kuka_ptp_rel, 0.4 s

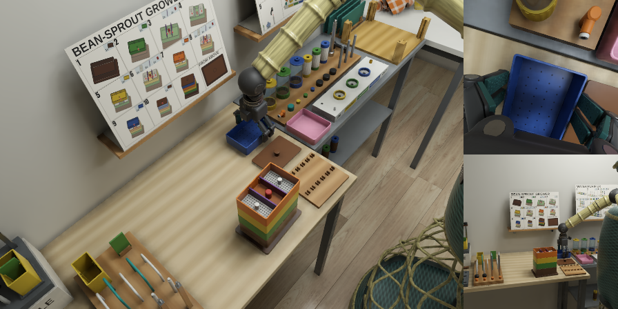R joints 111 26 43 95 -76 -56 -15, 792 -150 829, 4 -8 -100, -95 30 -6, 112. Torso joints 642. Base. Camera 399 642 1767, 34 -54 -77, -89 -45 -8

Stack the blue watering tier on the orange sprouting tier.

PTP_REL {A1 -0.02, A2 0.02, A3 -0.03, A4 0.00, A5 0.01, A6 0.01, A7 -0.06}
GRIP(91.6)
